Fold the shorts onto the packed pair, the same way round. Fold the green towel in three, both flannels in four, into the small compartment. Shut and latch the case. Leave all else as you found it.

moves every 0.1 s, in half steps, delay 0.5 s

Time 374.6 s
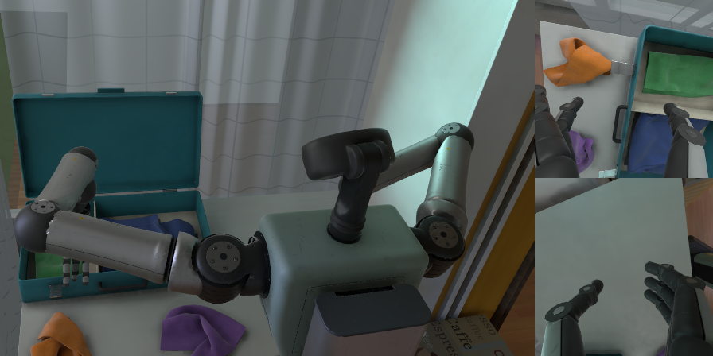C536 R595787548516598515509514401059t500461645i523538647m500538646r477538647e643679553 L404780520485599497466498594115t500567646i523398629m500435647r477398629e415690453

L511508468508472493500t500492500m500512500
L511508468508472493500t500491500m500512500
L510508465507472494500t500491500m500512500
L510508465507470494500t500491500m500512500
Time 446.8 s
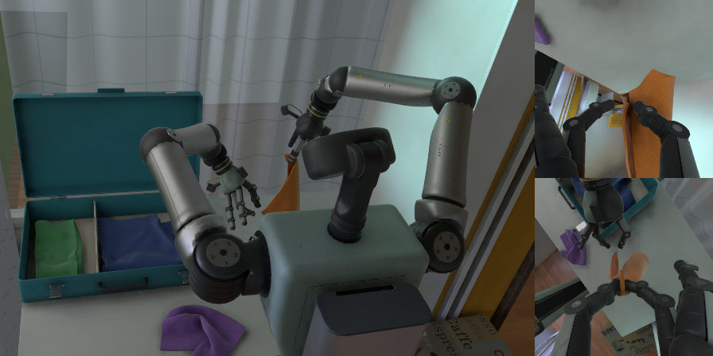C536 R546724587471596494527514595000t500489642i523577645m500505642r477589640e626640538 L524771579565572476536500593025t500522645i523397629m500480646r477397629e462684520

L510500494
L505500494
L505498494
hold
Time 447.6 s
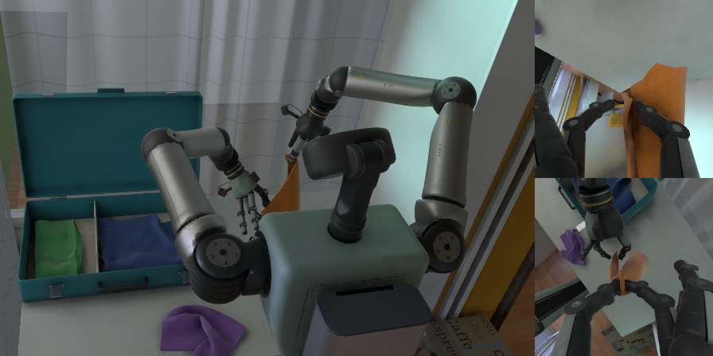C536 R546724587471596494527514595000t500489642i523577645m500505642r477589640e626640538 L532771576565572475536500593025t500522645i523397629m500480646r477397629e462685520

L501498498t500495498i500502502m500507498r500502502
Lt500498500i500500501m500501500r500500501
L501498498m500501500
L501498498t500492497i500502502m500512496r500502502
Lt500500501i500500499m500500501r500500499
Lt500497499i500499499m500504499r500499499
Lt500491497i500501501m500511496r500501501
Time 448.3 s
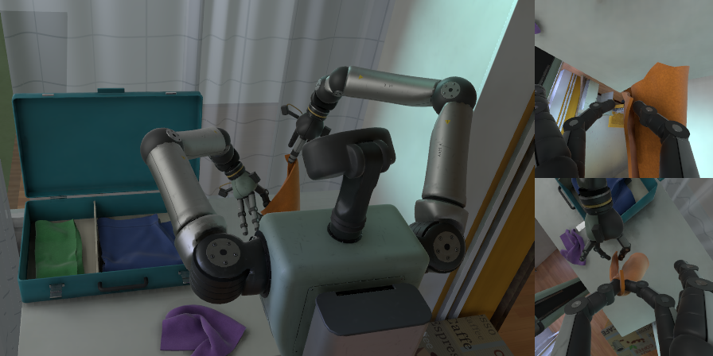C536 R546724587471596494527514595000t500489642i523577645m500505642r477589640e626640538 L532771576565572476536500593023t500521645i523397629m500481646r477397629e462685520

L501498498t500499501i500497498m500499501r500498498
Lt500499500i500498498m500502500
Lt500496499i500501501m500506498r500501501
Lt500502501i500497497m500496502r500496496
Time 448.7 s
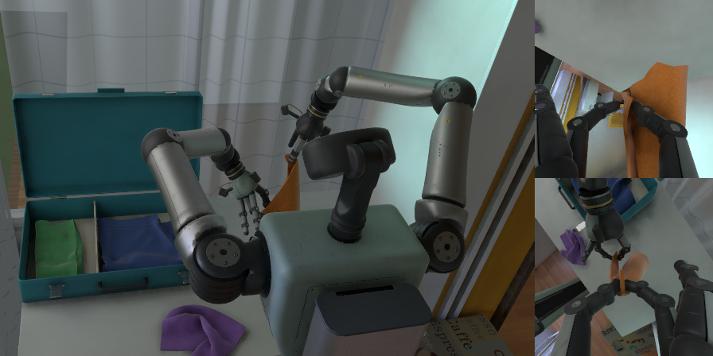C536 R546724587471596494527514595000t500489642i523577645m500505642r477589640e626640538 L532771576565572475536500593011t500516643i523399631m500488644r477399631e462685520

L501500498t500499501i500497497m500498502r500497497
Lt500499502m500499503
L501498498t500497501m500503501r500497497
Lt500496500m500504500
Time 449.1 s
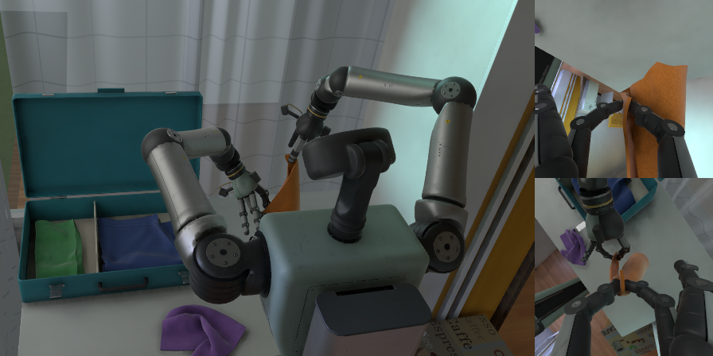C536 R546724587471596494527514595000t500489642i523577645m500505642r477589640e626640538 L532771576565572476536500593007t500514644i523400631m500490645r477400632e463685520

Lt500495500m500506500
Lt500495500
Lt500495500m500506500
Lm500505499
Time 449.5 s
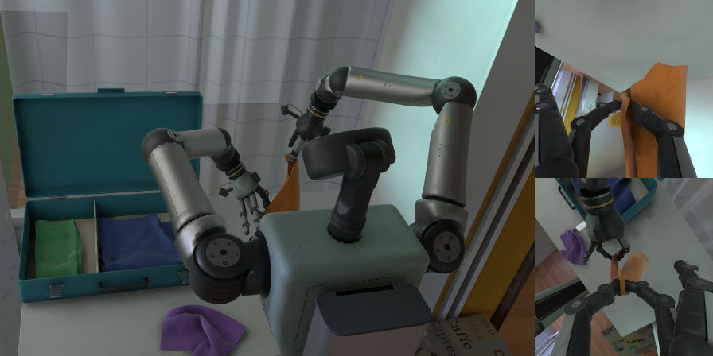C536 R546724587471596494527514595000t500489642i523577645m500505642r477589640e626640538 L533772576565572475536500593007t500514644i523400632m500489646r477401632e463685520

Lt500487494i500498498m500519491r500498498
Lt500477487i500501501m500534479r500501500
Lt500469481i500504503m500543468r500504503
Li500506505r500505504
Li500507505r500504503
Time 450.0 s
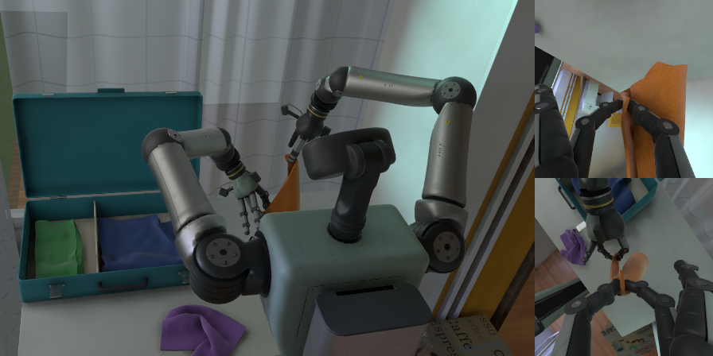C536 R546724587471596494527514595000t500489642i523577645m500505642r477589640e626640538 L533771576565572475536500593002t500512646i523401632m500492648r477401632e463685520

L501498498i500507505r500502502
Lr500502501
Li500505503r500502501
hold
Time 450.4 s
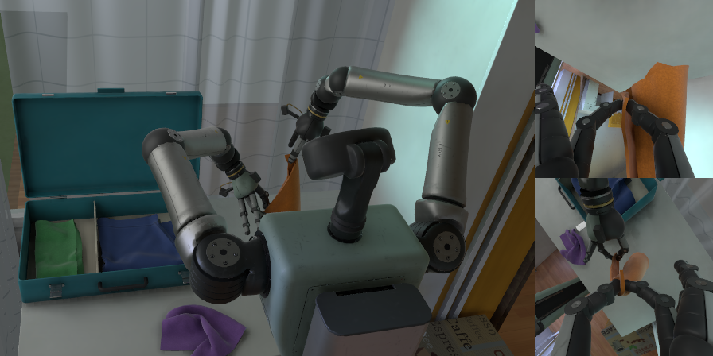C536 R546724587471596494527514595000t500489642i523577645m500505642r477589640e626640538 L533771576565572475536500593000t500510646i523402634m500493648r477405636e463685520

Li500504502
Li500504502r500497498
Li500504502
Li500504502
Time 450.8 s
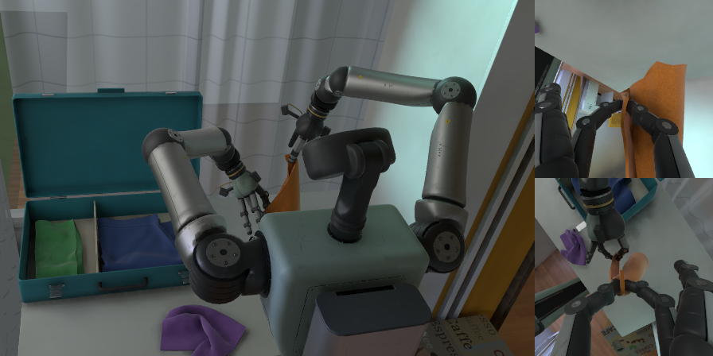C536 R546724587471596494527514595000t500489642i523577645m500505642r477589640e626640538 L533771576565572475536500593000t500510646i523410639m500493648r477410639e463685520

Li500504502
hold
Li500503501
hold
Li500502501
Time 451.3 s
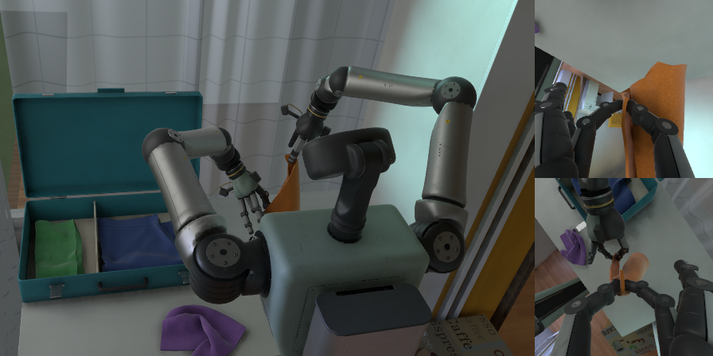C536 R546724587471596494527514595000t500489642i523577645m500505642r477589640e626640538 L533771576565572475536500593000t500510646i523417643m500493648r477415642e463685520

hold
hold
Li500501500
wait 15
Lt500471482
hold
hold
hold
hold
R502500496500502500500
L499498497
R501498498500504500500
R501498498500504500500 L498498499499498502500
R501500498500506500500 L498498499501498503500
R503500499500510500500 L499498497501498503500
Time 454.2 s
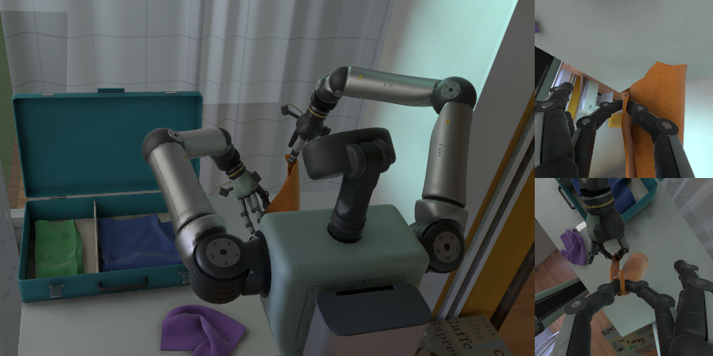C536 R546724587471596494527514595000t500489642i523577645m500505642r477589640e626640538 L533771576565572475536500593000t500510646i523422645m500493647r477414642e463685520

R505500498500514500500 L497496496501496503500
R505500498500516500500 L496496498503496504500
R504500497498520499500 L496496498502496505500
R504502500499522497500 L497496496502494505500
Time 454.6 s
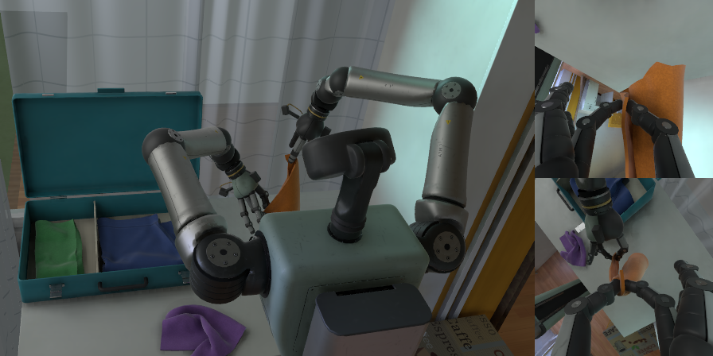C536 R546725587471596495530514594000t500489642i523577645m500505642r477589640e626640538 L532771576565572476535500594000t500510646i523422645m500493648r477414642e463685520

R506504501501524498500 L495496497502494505500
R506502501500524500500 L495496497502494505500
R505502498498524499500 L495496497501494507500
R507502499498524499500 L496494498501494507500
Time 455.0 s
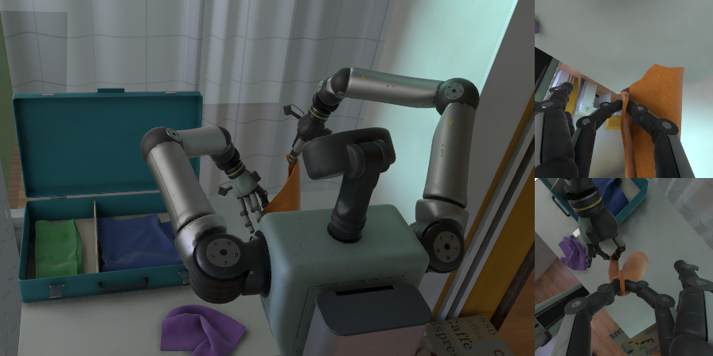C536 R547725588471596498539514591000t500489642i523577645m500505642r477589640e628641538 L532771577563574478533500594000t500510646i523422645m500493648r477414642e462684520

R507504499500524500500e507518514 L496494500502494505500
R506504501500524500500 L495496497502496505500
R506502501499526497500 L495496497502496505500
R504502500499526497500t500522488 L495494497502494505500
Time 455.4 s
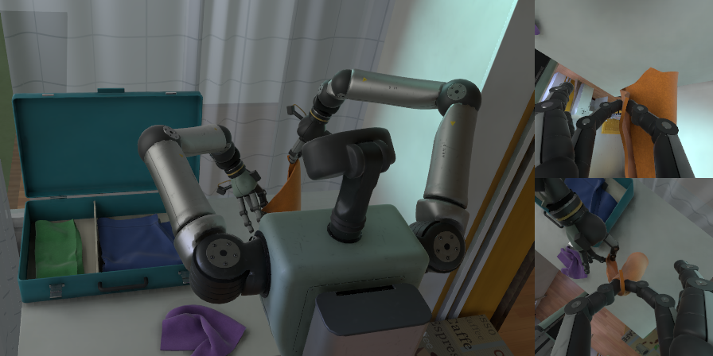C536 R548726588472596502554514583000t500489642i523577645m500505642r477589640e630642538 L531771577561577481529500596000t500510646i523422645m500493648r477414642e461682519

R504502497500524500500 L495494497502494505500
R507504499500524500500 L495494497501494507500
R506504501500524500500 L496494498501494507500
R506504501498524499500 L496494498502494505500
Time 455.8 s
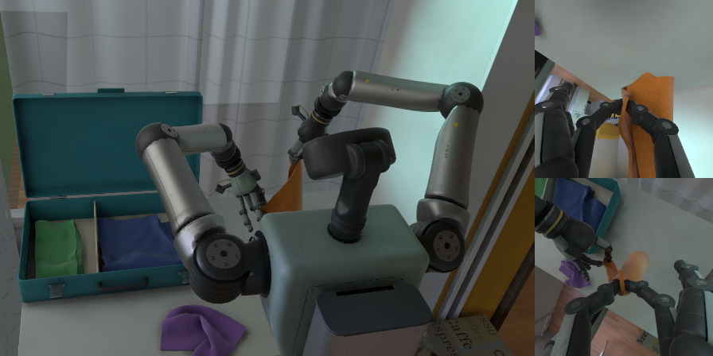C536 R550727589473596506569515571000t500489642i523577645m500505642r477589640e632644540 L529770577558580485525500597000t500510646i523422645m500493648r477414642e460680518

R507502499498524499500 L495494497502494505500
R504502500500526500500m500471481 L494494499502494505500
R504504500500526500500 L494494499502494505500
R507504499498524499500 L495494497501494507500
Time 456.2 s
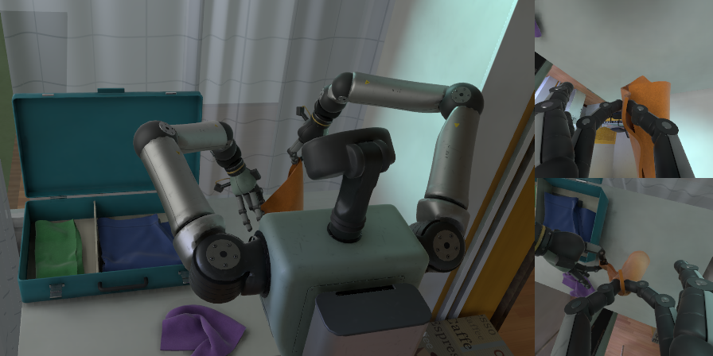C536 R551728589475596511581515557000t500489642i523577645m500505642r477589640e633645540 L528769577555582488521500598000t500510646i523422645m500493648r477414642e459678517

R506504501500524500500 L496494498501494507500
R506504501500524500500 L496494498502496505500
R507506499498524499500 L495494497502496505500
R507506499498526499500 L495492497503494508500
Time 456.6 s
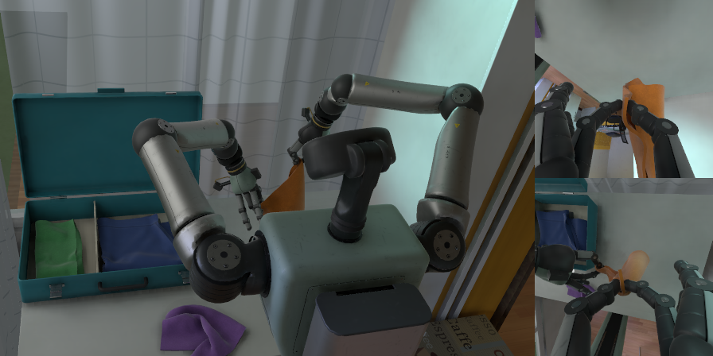C536 R552729590477596514590515541000t500489642i523577645m500505642r477589640e633645540 L527768577552585491517500599000t500510646i523422645m500493648r477414642e458676516

R504504500500526500500 L494492499503494508500
R506504501500524500500 L496492500502494505500
R506506501499522502500 L496494498502494505500
R503502499499514502500
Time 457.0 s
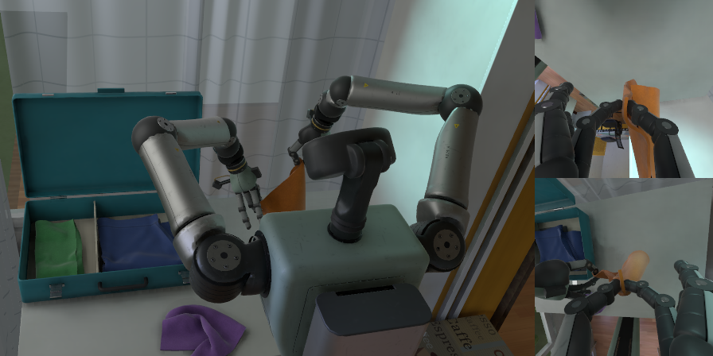C536 R553730591480597517596515524000t500489642i523577645m500505642r477589640e633646541 L526768578549587494513499599000t500510646i523422645m500493648r477414642e458674515

R502500496
L499498497
hold
hold
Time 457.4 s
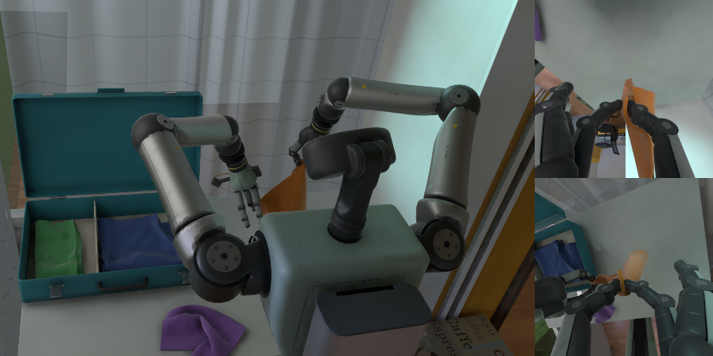C536 R555732592484597520599515505000t500489642i523577645m500505642r477589640e632647542 L525766578544590498509498600000t500510646i523422645m500493648r477414642e458672514

hold
R499498497
hold
hold
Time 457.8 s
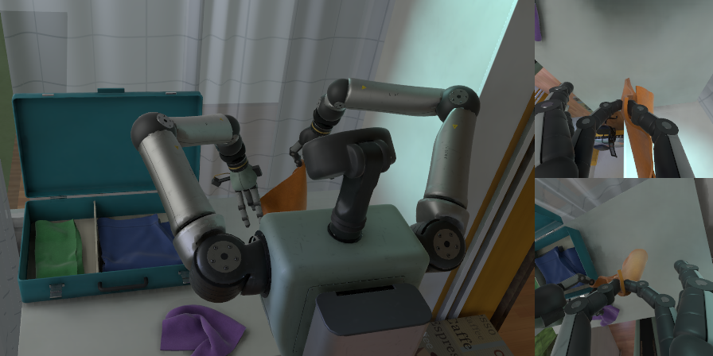C536 R555733592484597520599516499000t500489642i523577645m500505642r477589640e632647542 L524766578543590499507498600000t500510646i523422645m500493648r477414642e458671514

R499498497
hold
hold
hold
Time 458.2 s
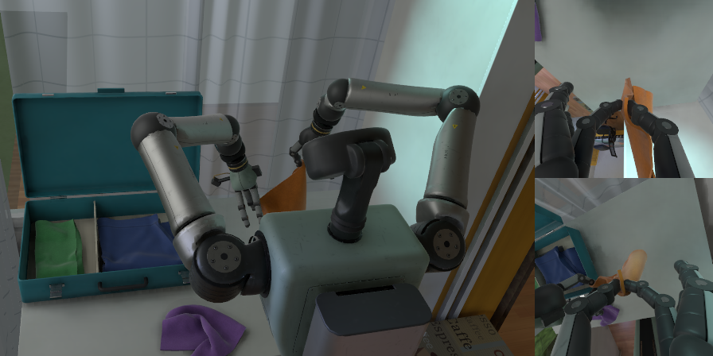C536 R555733592484597520599516499000t500489642i523577645m500505642r477589640e632647542 L524766578543590499507498600000t500510646i523422645m500493648r477413642e458671514

hold
hold
R503500499500512500500 L499496497501496503500
R504504500500522500500 L496494498502494505500
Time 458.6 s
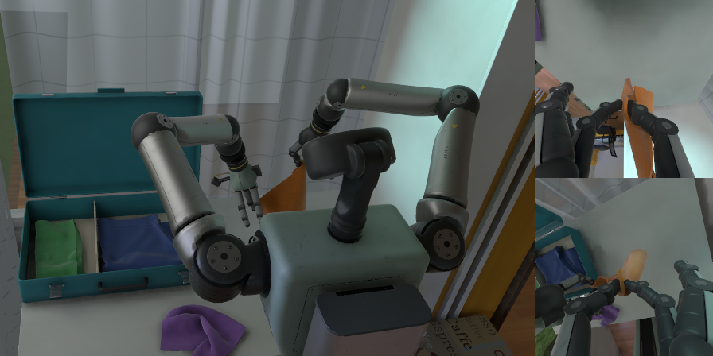C536 R555733592484597520599516499000t500489642i523577645m500505642r477589640e632647542 L524766578543590499507498600000t500510646i523422645m500493648r477413642e458671514

R507506499500524500500 L494492499501494507500
R507506499498524499500 L495492497501494507500
R506506501498526499500 L496492498503494508500
R506506501500524500500 L496492500504494506500
R506508501499524502500 L494490499502494505500
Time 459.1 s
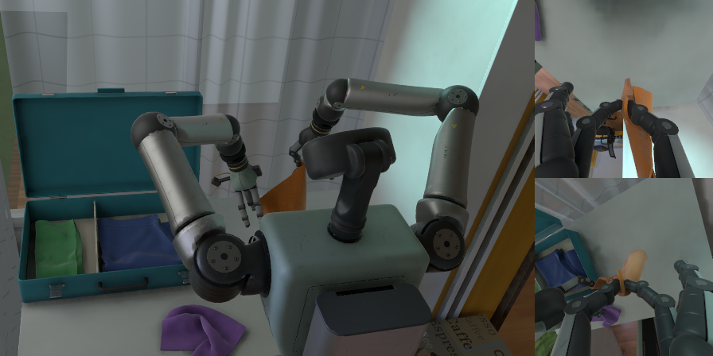C536 R555733592486597521598516493000t500489642i523577645m500505642r477589640e631648542 L524766578542591500506497600000t500510646i523422645m500493648r477413642e458671514

R507508499499524502500 L494490499501492507500
R506508501500526500500 L496490498503492508500
R506508501500526500500 L496492498503492508500
R506508501499524502500 L494490499503492508500
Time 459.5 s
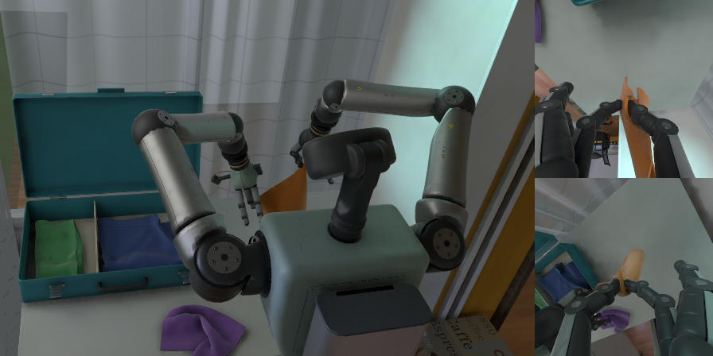C536 R557735593490597522596516475000t500489642i523577645m500505642r477589640e630648543 L523764579537593503502496600000t500510646i523422645m500493647r477413642e459669513

R506508501499524502500e488504503 L496488500501492507500
R506510501500524500500 L496490500503492508500
R504510500500526500500 L496490500502492510500
R504510500500524500500 L496488500502494510500
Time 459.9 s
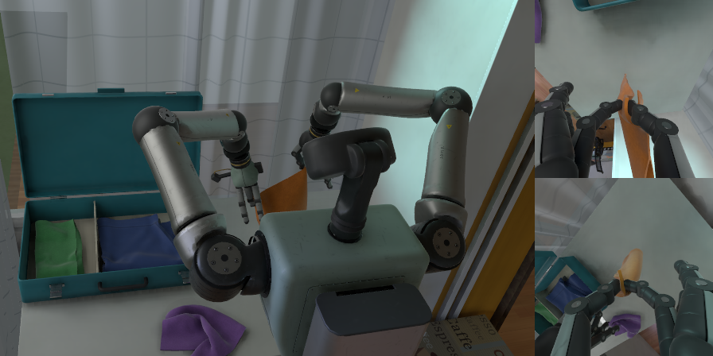C536 R558737593493597523589516458000t500489642i523577645m500505642r477589640e629650545 L521763579532595507496494600000t500510646i523422645m500493647r477413642e459667513

R506510501499524502500 L496488500503492508500
R507510499499526502500 L498490499503492508500
R506510501500524500500 L497490501502490510500
R504510500500524500500 L497488501502490510500
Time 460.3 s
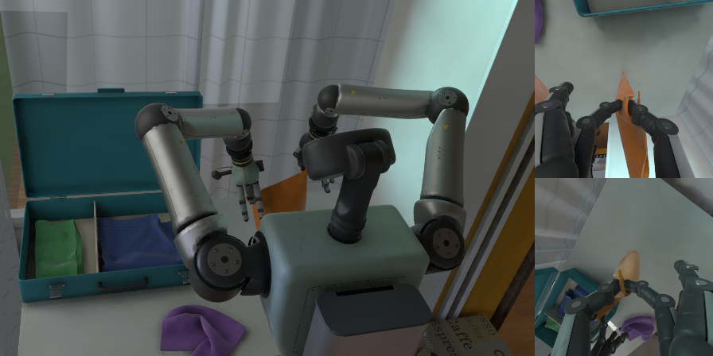C536 R560739594497597524580516442000t500489642i523577645m500505642r477589640e627651545 L520761580526596510491492599000t500510646i523422645m500493647r477413642e460664512

R504512500500524500500 L497488501502490510500
R504512500499524502500 L497488501504490511500
R504512500501524503500 L497486501504492511500e523484502
R506514501502526501500 L497486501503492508500e523484502
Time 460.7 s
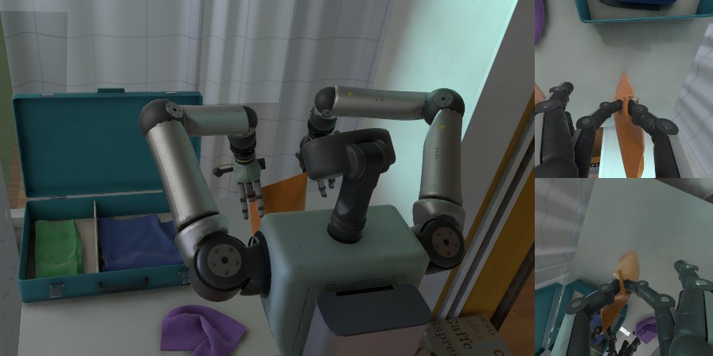C536 R561741594500597523569517429000t500489642i523577645m500505642r477589640e626652547 L519759580520597513486490599000t500510646i523422645m500493647r477413642e463662512

R504514500500524500500 L496486503501492507500e520490505
R504514502500522500500 L496486503501494507500
R504514502500520500500 L498486504502496505500
R504514502499516502500 L496488503
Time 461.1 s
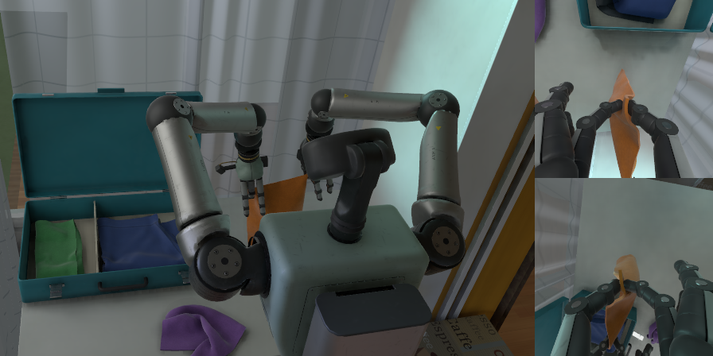C536 R562745595504597522553517417000t500489643i523577645m500505642r477589640e624655548 L518757581510598516479486597000t500510646i523422645m500493647r477413642e467659513

R502510501501512503500 L497490501501498503500
R501506498502510501500 L498492499
R501504498500506500500 L500494500
R501502498500504500500 L498496499
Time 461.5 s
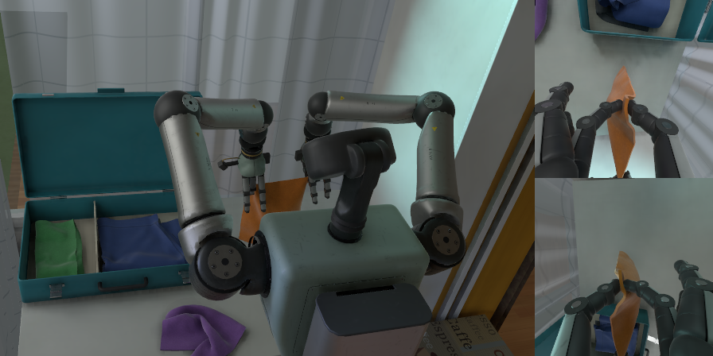C536 R563748596507597521538517409000t500489643i523577645m500505642r477589640e622657550 L517754582504598518475484596000t500510646i523422645m500493647r477413642e470656513

R501502498 L498496499
R499500497500502500500 L498496499500498500500
R499500497
R500500496500502500500
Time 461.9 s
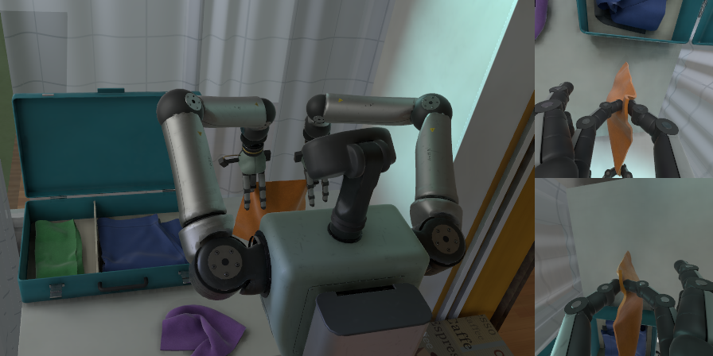C536 R563751597508597521529518406000t500489643i523577645m500505643r477589640e621659551 L517752583502598518474483595000t500510646i523422645m500493647r477413642e472655513

R502498496
hold
hold
hold
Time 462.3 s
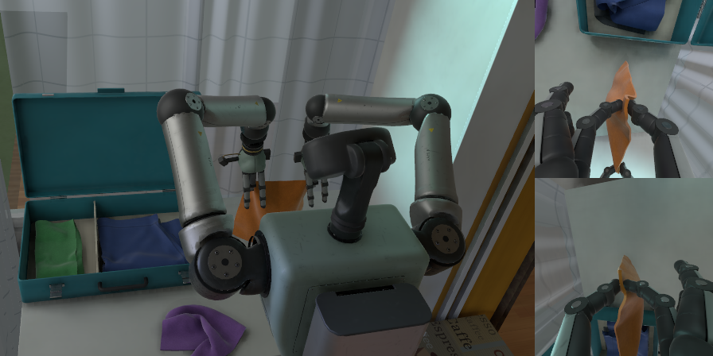C536 R563751597508598520527517405000t500489643i523577645m500505643r477589640e621659551 L517751584502598518474483595000t500510646i523422645m500493647r477413642e472654513

hold
hold
hold
hold
